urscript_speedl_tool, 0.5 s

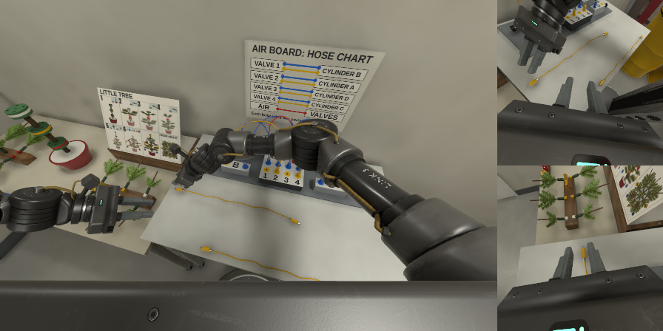R -270 556 363, -70 70 12, 17 0 99, 28. L -286 470 204, 75 60 26, 33 -1 -94, 28. Base. Head 0 53. Camera 651, 0 80 61, 100 0 0

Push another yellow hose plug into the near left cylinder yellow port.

speedl(in_tool([-0.066, -0.001, 0.088, -0.04, -0.02, 0.04]), a=5) # right
rq_move(191) # right
speedl(in_tool([0.000, 0.000, 0.000, 0.00, 0.00, 0.00]), a=5) # left
rq_move(191) # left
set_base([0.000, 0.000, 0.000])
set_head([0.00, 0.00])
